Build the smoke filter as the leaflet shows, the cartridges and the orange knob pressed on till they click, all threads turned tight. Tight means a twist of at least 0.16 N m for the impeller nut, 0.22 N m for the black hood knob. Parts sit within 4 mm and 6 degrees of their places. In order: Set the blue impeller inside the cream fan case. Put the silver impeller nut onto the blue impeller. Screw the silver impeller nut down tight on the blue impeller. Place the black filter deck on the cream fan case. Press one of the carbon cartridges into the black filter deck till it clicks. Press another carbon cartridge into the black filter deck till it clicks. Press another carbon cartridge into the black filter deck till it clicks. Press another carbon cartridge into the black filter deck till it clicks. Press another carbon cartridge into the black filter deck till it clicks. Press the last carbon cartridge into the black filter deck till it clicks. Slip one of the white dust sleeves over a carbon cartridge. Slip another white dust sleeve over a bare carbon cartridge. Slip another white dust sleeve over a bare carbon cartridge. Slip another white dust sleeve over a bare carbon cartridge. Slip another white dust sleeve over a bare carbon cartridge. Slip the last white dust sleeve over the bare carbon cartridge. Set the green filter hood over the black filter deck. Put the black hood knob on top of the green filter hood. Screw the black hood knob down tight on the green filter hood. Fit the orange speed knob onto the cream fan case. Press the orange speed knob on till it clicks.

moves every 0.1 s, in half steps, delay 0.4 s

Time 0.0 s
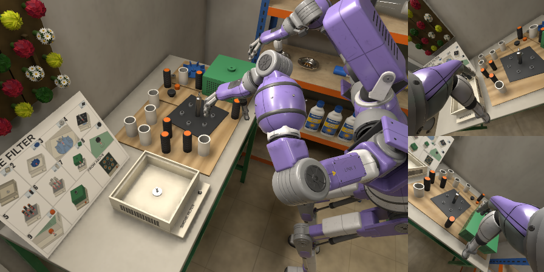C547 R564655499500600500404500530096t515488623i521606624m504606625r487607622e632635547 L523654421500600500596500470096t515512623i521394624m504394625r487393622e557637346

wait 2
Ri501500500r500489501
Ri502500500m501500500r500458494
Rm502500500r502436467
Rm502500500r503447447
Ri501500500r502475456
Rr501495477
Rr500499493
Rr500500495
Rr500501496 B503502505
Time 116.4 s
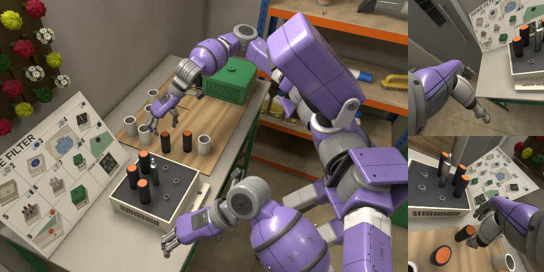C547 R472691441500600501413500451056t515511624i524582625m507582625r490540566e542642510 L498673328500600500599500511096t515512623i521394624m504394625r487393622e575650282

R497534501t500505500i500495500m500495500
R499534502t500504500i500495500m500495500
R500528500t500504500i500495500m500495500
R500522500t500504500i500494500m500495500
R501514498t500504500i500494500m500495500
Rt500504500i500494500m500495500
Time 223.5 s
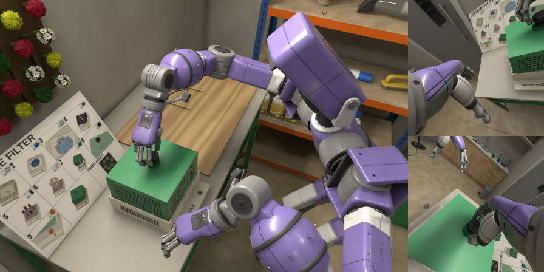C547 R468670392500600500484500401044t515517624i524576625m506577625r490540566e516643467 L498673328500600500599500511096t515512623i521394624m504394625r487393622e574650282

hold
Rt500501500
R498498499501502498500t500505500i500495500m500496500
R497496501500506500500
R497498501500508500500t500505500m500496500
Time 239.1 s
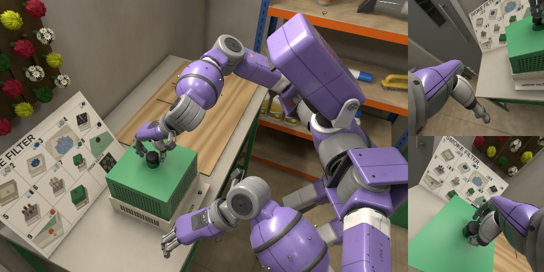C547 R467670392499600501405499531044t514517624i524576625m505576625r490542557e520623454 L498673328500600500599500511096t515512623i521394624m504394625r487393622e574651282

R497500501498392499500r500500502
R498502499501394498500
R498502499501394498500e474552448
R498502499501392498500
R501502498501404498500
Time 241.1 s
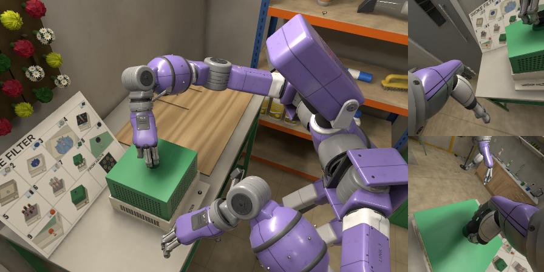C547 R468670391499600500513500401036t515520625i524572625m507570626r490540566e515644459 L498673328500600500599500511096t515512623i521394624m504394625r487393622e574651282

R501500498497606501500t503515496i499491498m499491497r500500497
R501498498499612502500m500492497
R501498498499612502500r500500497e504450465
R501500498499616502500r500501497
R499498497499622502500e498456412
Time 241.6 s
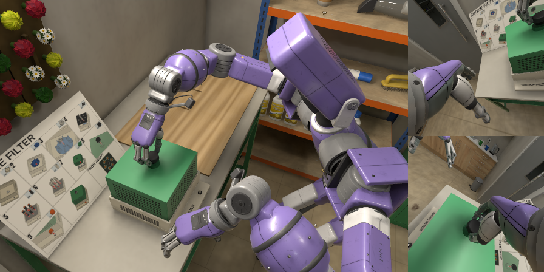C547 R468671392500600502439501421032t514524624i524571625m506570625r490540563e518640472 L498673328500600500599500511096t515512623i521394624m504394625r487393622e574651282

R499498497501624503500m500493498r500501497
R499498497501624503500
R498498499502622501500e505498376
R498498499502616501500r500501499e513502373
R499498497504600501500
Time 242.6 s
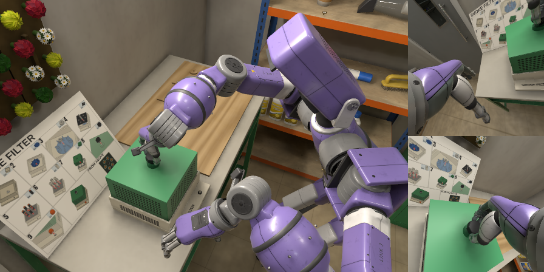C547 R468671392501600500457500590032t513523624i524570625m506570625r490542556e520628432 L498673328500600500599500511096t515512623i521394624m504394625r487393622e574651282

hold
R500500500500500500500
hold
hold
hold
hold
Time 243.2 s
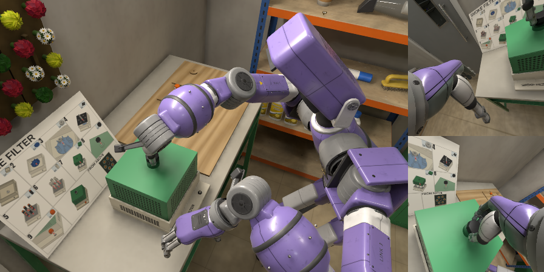C547 R468671391500600501483499598032t515523624i523570625m506570625r490543556e525629418 L498673328500600500599500511096t515512623i521394624m504394625r487393622e574651282

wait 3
Rt503515497
R497500501500498500500t502507499i500496499m500497499
R497498501500494500500t500499500i500501500m500501500
R497498501500490500500
R497500501500482500500t500499500i500502500m500502500
R499502502500454500500t500499500i500503500m500502500e476490564
R499498502500424500500t500497500i500504500m500504500e471490600
R499496502497404501500t500496500m500504500r500498504
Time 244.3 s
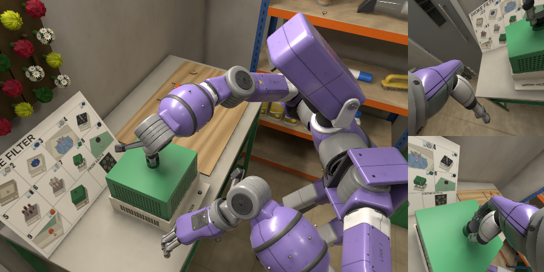C547 R468671391500600500481500598033t515522624i524571625m506570625r490543556e525629420 L498673328500600500599500511096t515512623i521394624m504394625r487393622e574651282

R500496500498392499500i500502500r500497506
R500498500498380499500m500502500r500497507
R500500500500378500500t500500499r500499506
R502502501500376500500t500501500
R502502501501376498500e504534599
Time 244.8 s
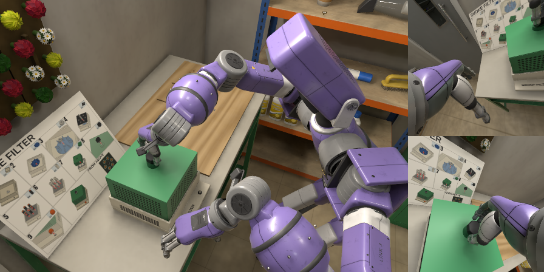C547 R467671392500600500437500577042t515518625i524575625m506575625r490543557e520625438 L498673328500600500599500511096t515512623i521394624m504394625r487393622e574651282

R500502500499380497500r500500501
R498500499498384499500
R497502501498392499500
R497502501499394497500
R498502499499394497500
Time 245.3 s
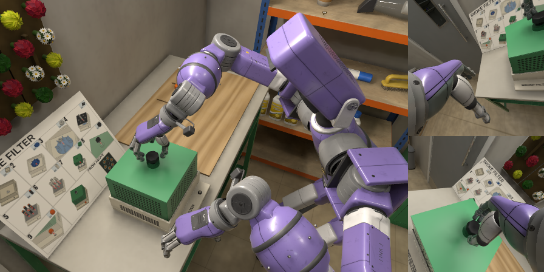C547 R468670392500600501402500479044t515517624i524576625m506576625r490540565e520629467 L498673328500600500599500511096t515512623i521394624m504394625r487393622e574651282

R499502497498390499500
R499502497500388500500
R501502498500416500500
R503500499500458500500
hold
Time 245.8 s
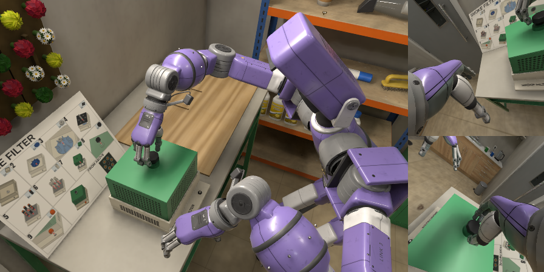C547 R467670392500600501464501407044t515518624i524576625m506576625r490540566e517642471 L498673328500600500599500511096t515512623i521394624m504394625r487393622e574650282

R499498502500500500500
R500500500
Rt500501500i500499500
R501502498502502501500t500505500i500495500m500495500
R501502498500506500500
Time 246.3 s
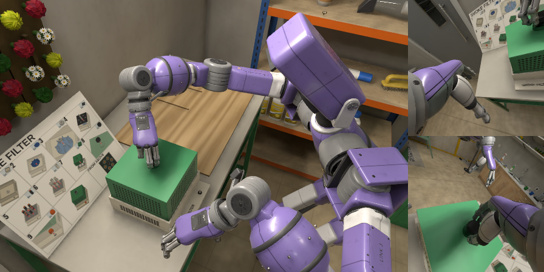C547 R468670392500600500522500402044t515518624i524576625m506577625r490540566e515644456 L498673328500600500599500511096t515512623i521394624m504394625r487393622e574650282

R501502498500508500500t500505500i500495500m500495500
R500502500500508500500t500499500i500495500m500495500
R500500500500506500500t500499500i500499500m500495500
R500500500500508500500t500502500i500499500m500499500
R499502502500534500500t501510498i500497499m500498499r500500499
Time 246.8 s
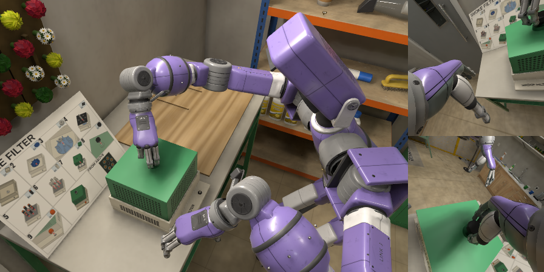C547 R468671391500600500520500402037t515521625i524572625m506573625r490540566e515644457 L498673328500600500599500511096t515512623i521394624m504394625r487393622e574650282

R499502502502574501500t502517496i499493498m500495497r500500497
R499500502500600500500t502519495i499491498m500493497
R500500500499608502500t502517496m500492497r500500497e518472560
R501500498499606502500i499490498r500500497
R501500498497610501500
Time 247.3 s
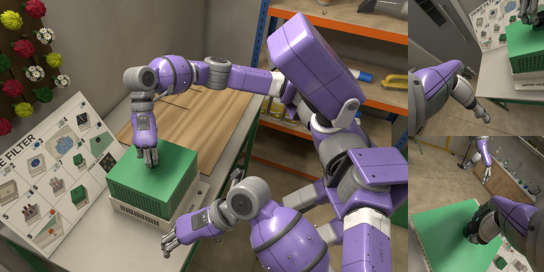C547 R468671391500600500506500400034t514521625i524570626m506570626r490540566e515645461 L498673328500600500599500511096t515512623i521394624m504394625r487393622e574650282

R501500498498610499500m499492498r500500497e506452479
R501500498500618500500
R499500497500620500500t504517497r500501497
R499500497501620503500e496466401
R498500499502622501500
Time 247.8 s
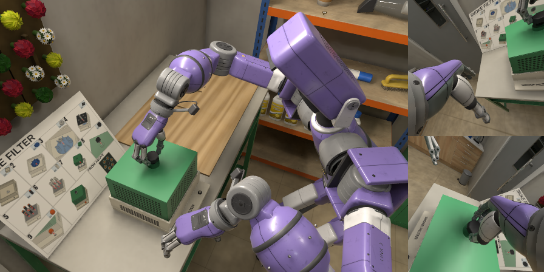C547 R468671392500600501424500435032t514523624i525570625m507570625r490540561e519638473 L498673328500600500599500511096t515512623i521394624m504394625r487393622e574650282

R500500500502624501500t504518496r500501499e505484376
R501502498502622501500e518484370
R501500498502606501500
R501500498502588501500t505518496i498492498r500501499e522512395
R500504500503578499500e533512393
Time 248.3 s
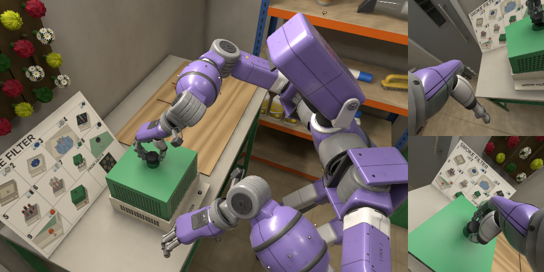C547 R468671391500600500407500537032t514522625i524569625m506569625r490541557e518628453 L498673328500600500599500511096t515512623i521394624m504394625r487393622e574651282

R501500498501556498500e534508413
R501498498500526500500
hold
hold
Rt504517496
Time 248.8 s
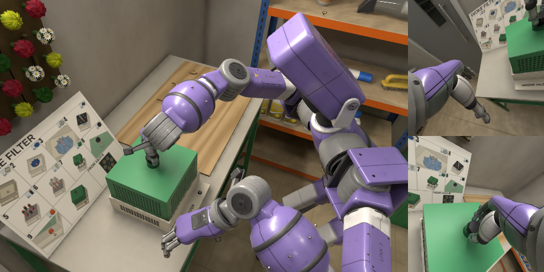C547 R468671391500600501477499597032t514523625i524569625m506569625r490543556e525629419 L498673328500600500599500511096t515512623i521394624m504394625r487393622e574651282

R500500500500496500500t502508498i499496499m500497499
R500500500500494500500t500499500i500501500m500501500
R500500500498490499500t500499500
R500500500499482497500t500499500i500502500m500502500e490494528
R502502501499454497500t500499500i500502500m500502500e476490564
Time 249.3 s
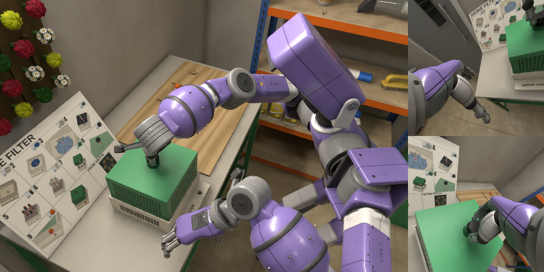C547 R468671391500600501482499598032t514523625i524570625m506570625r490543556e525629418 L498673328500600500599500511096t515512623i521394624m504394625r487393622e574651282

R502502501498428499500t500497500i500504500m500504500
R502498501498408499500t500495500i500504500m500505500r500499504
R503498499498394499500r500499505
R501500498498384499500t500499500i500502500m501502500r500499505
R500500500499380497500r500499505
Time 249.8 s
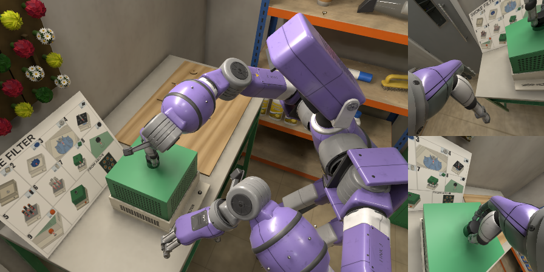C547 R467671392500600501451499587038t515519625i523573625m505573625r490543556e522625432 L498673328500600500599500511096t515512623i521394624m504394625r487393622e574651282

R502500501499376497500r500499505
R502500501498378499500r500499504
R500502500498380499500e502544582
R499502502500384500500
R498500499498392499500
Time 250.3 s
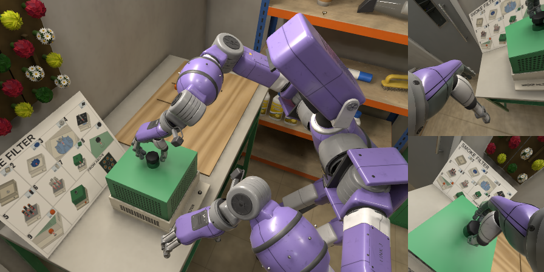C547 R468671391500600500401500513045t515517625i523576625m506576625r490541563e520624456 L498673328500600500599500511096t515512623i521394624m504394625r487393622e574651282

R498502499499394497500
R498502499499392497500
R498502499499390497500
R499502497498390499500
R501502496498412499500
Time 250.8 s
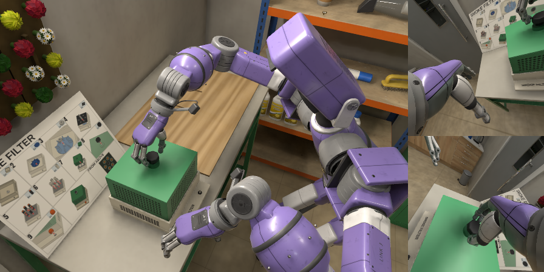C547 R468670392500600501446500416044t515517625i523576625m506576625r490540566e519638473 L498673328500600500599500511096t515512623i521394624m504394625r487393622e574651282

R503502497500452500500
hold
hold
hold
R500500500500504500500t500506500i500495500m500495500
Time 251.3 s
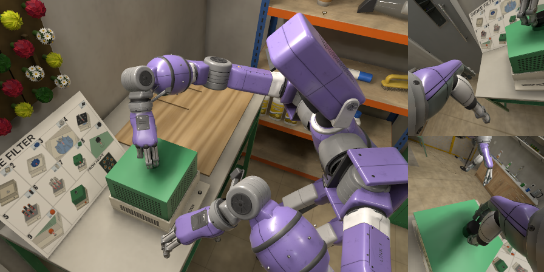C547 R468671391500600499520499402044t515517625i523576625m506576625r490540566e515644459 L498673328500600500599500511096t515512623i521394624m504394625r487393622e574651282

R499500502500506500500
R499500504500508500500i500495500m500495500
R499500502500508500500t500505500i500495500m500495500
R500500500500508500500t500502500i500499500m500499500
R500500500500514500500t501506499i500497500m500497499
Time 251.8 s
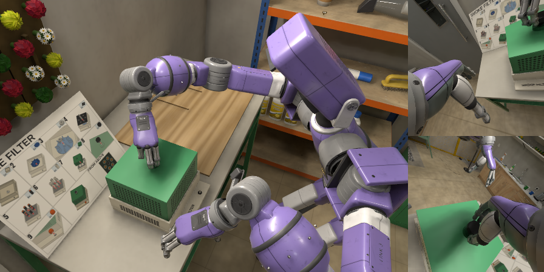C547 R468671391500600500521500402040t515519625i523574625m506574625r490540566e515644457 L498673328500600500599500511096t515512623i521394624m504394625r487393622e574651282

R497502501502550501500t502513497i499495499m500494498r500500497
R497502501502588501500t503518495i499492498m499491497
R499500502500606500500r500500497
R500500500497608501500t501518495i499489497m499490497r500500497
R500500500499608502500t501517496e518450526
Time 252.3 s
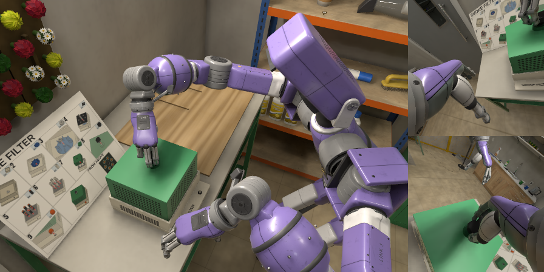C547 R468671392500600500509500400034t514523625i524571626m507572626r490540565e515644460 L498673328500600500599500511096t515512623i521394624m504394625r487393622e574651282

R500500500500606500500r500500497
R500500500500608500500r500501497
R500500500499616502500
R500500500499620502500e496460418
R498500499499622502500i498490498r500501498
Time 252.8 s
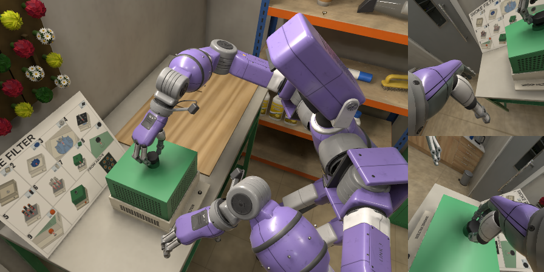C547 R468671392500600501425501434031t515524624i524571625m506571625r490540561e519638474 L498673328500600500599500511096t515512623i521394624m504394625r487393622e574651282

R497500501500624500500
R499500502502622501500e507490377
R499500502502618501500e517492374
R500500500501598503500t500519495i499492498m500493498r500501499
R499502502502584501500e522518399
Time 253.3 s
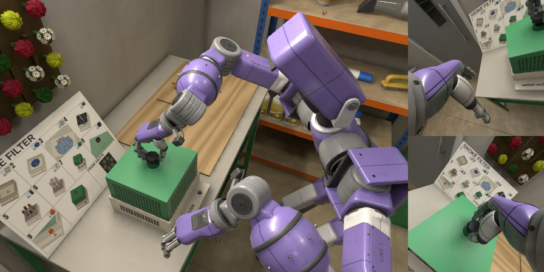C547 R468671391500600501406500533031t515523624i524570625m506570625r490542557e519627457 L498673328500600500599500511096t515512623i521394624m504394625r487393622e574650282

R501502503503570499500e533510399
R499500502502546501500
R500500500501518503500
hold
R499500502
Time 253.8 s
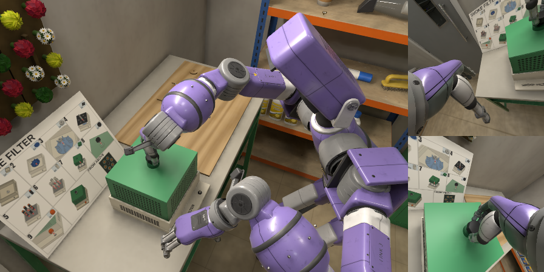C547 R468671392501600501470500595031t514523624i524569625m506569625r490543556e522628427 L498673328500600500599500511096t515512623i521394624m504394625r487393622e574651282

R499500502500498500500t503519495
hold
hold
R499500502500496500500t502515497i498493499m500494498
R499500502500494500500t501506499i499497499m500498499
R499500502500490500500t500499500i500501500m500501500
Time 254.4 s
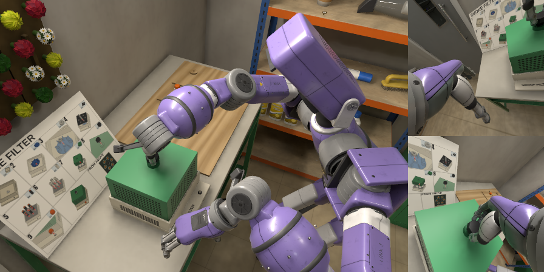C547 R468671391501600501483499599031t513523624i524569625m506570625r490543556e525630418 L498673328500600500599500511096t515512623i521394624m504394625r487393622e574651282

R499500502500482500500t499499500
R499502502498454499500t499499500i500502500m500502500e479484567
R499500502498426499500t499498500i500503500m500503500
R499498502497408501500t499496500i500505500m500506500r500499501
R502498501498392499500t500496500r500498505
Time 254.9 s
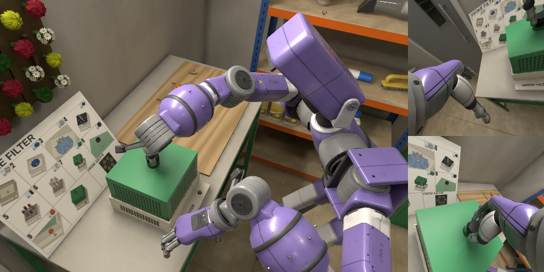C547 R468671392500600501478499597034t515521625i524570625m506571625r490543556e524627422 L498673328500600500599500511096t515512623i521394624m504394625r487393622e574651282

R503500499498382499500m500503500r500499505
R500500500498376499500t501499500r500499505
R500500500498376499500t501501500r500499506
R500500500498378499500
R500500500498380499500r500499504
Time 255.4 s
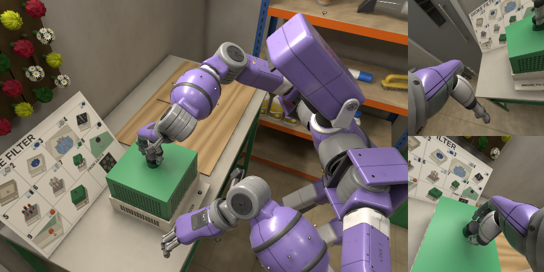C547 R468671392500600501423500564043t514517625i524575625m506576625r490542557e521623443 L498673328500600500599500511096t515512623i521394624m504394625r487393622e574651282

R500500500498386499500e500548558
R498500499498392499500
R498500499498392499500
R498502499498392499500e478562473
R498502499498392499500
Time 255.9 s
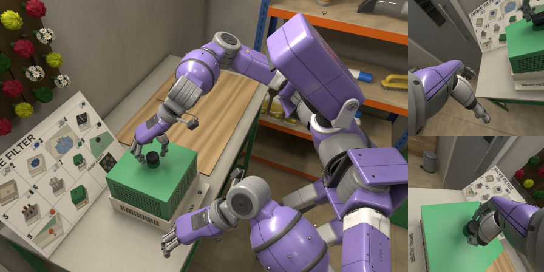C547 R468671392500600501409501460044t515517625i524576625m506577625r490540565e520631471 L498673328500600500599500511096t515512623i521394624m504394625r487393622e574651282

R498502499500390500500
R501500498498410499500
R503500497498452499500
hold
R499500502
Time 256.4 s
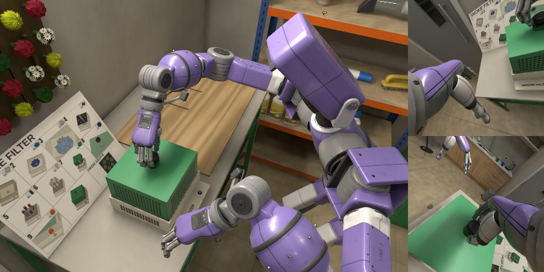C547 R468671392500600500481501402044t515517625i524576625m506577625r490540566e516644468 L498673328500600500599500511096t515512623i521394624m504394625r487393622e574651282

hold
hold
hold
R500500500500504500500t500503500i499497500m500497500
R499500497500506500500t500506500i499495500m500495500
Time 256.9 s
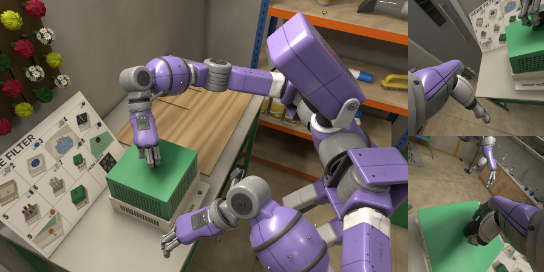C547 R468671392500600499522499403044t515517625i524576625m506577625r490540566e515644456 L498673329500600500599500511096t515512623i521394624m504394625r487393622e574651282

R498500499500508500500
R500500500500508500500t500505500i500495500m501495500
R500500500500506500500t500500499i500495500m501495500
R500500500500514500500t500499500i501500500m500498500
R500500500502550501500t501513497i499495499m500495498r500500499e507496551
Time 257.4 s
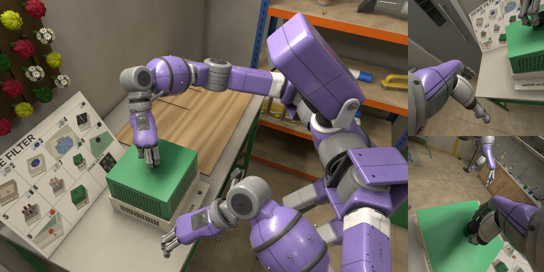C547 R468671391500600499519499402037t515521625i523572625m506573625r490540566e515644457 L498673328500600500599500511096t515512623i521394624m504394625r487393622e574651282

R499500502502588501500t503526493i499491497m499491496r500500497
R501500503499604502500t504534489i498485496m499487495
R502500501497606501500m499486495r500500497e519464552
R501500498497608501500i498484496m500485495r500500497
R501500498497606501500t505530490
